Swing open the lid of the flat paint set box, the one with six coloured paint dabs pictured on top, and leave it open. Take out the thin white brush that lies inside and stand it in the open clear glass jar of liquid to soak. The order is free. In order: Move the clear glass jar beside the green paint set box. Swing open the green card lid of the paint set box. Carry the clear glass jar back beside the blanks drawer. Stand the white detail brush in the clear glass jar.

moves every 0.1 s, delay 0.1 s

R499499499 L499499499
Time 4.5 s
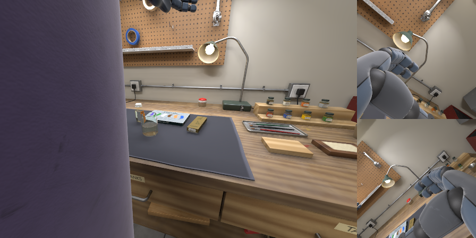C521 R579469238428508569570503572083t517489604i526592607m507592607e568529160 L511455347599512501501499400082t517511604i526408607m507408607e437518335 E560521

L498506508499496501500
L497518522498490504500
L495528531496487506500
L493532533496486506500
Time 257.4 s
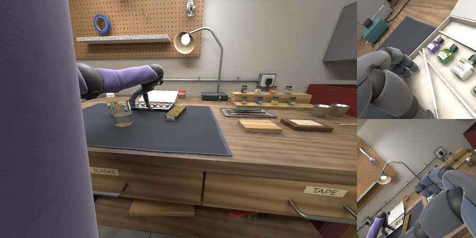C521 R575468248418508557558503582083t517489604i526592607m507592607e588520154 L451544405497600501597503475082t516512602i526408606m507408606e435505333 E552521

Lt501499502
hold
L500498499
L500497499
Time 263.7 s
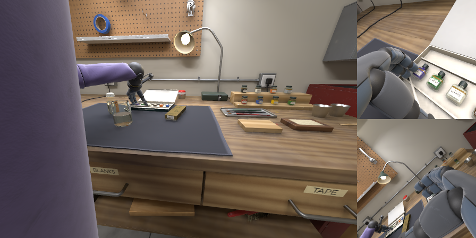C521 R575467248418508557558503582083t517489604i526592607m507592607e588519154 L447541414522595522581495441082t517511604i526408606m507408606e411501327 E552521

hold
hold
hold
hold
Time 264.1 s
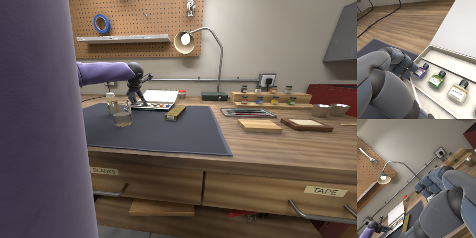C521 R575467248418508557558503582083t517489604i526592607m507592607e588519154 L446541414522595522580496441082t517511604i526408606m507408606e410500328 E552521

hold
hold
hold
L500499500500498500500
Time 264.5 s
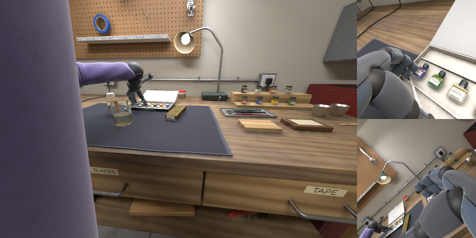C521 R575467248418508557558503582083t517489604i526592607m507592607e588519154 L447541414522595522580496441082t517511604i526408606m507408606e410500328 E552521

L500499501501496501500
L500500500502496503500
L500500499503498504500
L500500498502501503500
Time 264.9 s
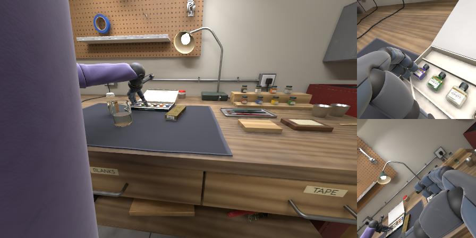C521 R576467248418508557558503582083t517489604i526592607m507592607e588519154 L447542414518595525583499444082t517511604i526408606m507408606e413501328 E552521

L500499498501503501500
L499499498500504500500
L498498497500504500500
L498498497500504500500
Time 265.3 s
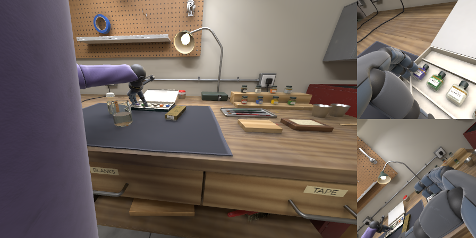C521 R575467248418508557558503582083t517489604i526592607m507592607e588519154 L447542414517595525581501441082t517511604i526408606m507408606e411500328 E552521

L499498497500504500500
L499498497500504500500
L499498497500504500500
L499498498
